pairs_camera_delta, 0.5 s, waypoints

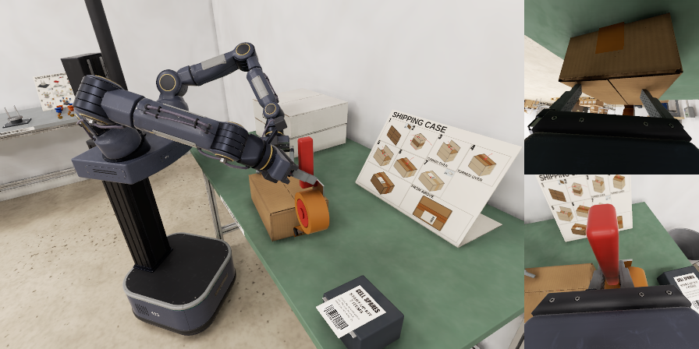R 116 5 750, 83 34 43, 27 43 -86, 22. L 45 -18 1073, 0 96 -29, 99 -4 -11, 109. Base. Camera 621, -9 -87 -48

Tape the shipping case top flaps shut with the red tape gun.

R: position x=-2 y=-12 z=+35 rotation rx=-0.1 ry=+0.1 rz=+0.0 grip=-21 | L: position x=+3 y=+6 z=+5 rotation rx=+0.7 ry=-0.2 rz=-0.4 grip=+1 | base forward=+0 left=+0 turn_left=+0.0
